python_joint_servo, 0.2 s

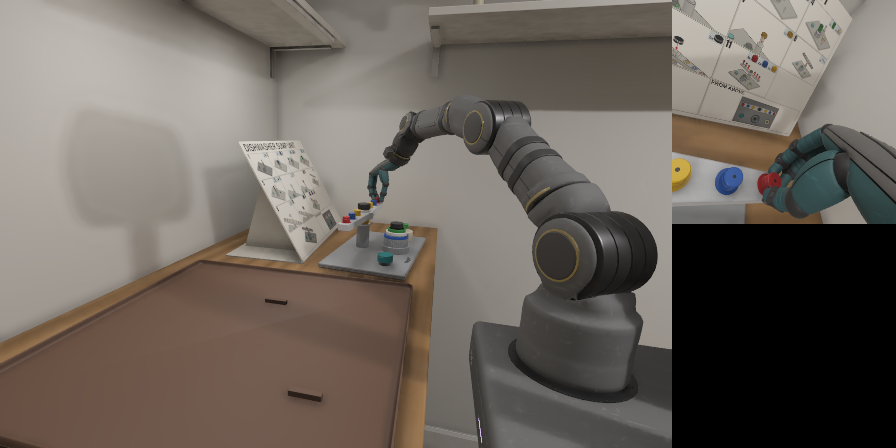R joints 59 46 -2 49 19 53 -28, 412 -503 119, 0 4 -100, 78 -63 -3, 8, tips 12 27 105, 20 50 105, 6 46 105. Torso joints 476. Base. Camera 248 519 283, 26 -94 -23, -96 -27 3
arm.servo_j([1.034, 0.807, -0.029, 0.857, 0.325, 0.924, -0.482])
arm.gripper.move(0.008)
arm.move_thumb(0.012, 0.027, 0.105)
arm.move_index(0.020, 0.050, 0.105)
arm.move_middle(0.006, 0.046, 0.105)
torso.move(0.476)
base.move(0.000, 0.000, 0.000)

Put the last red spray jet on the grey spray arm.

arm.servo_j([1.033, 0.801, -0.029, 0.868, 0.325, 0.918, -0.483])
arm.gripper.move(0.000)
arm.move_thumb(0.013, 0.035, 0.103)
arm.move_index(0.019, 0.044, 0.103)
arm.move_middle(0.006, 0.044, 0.105)
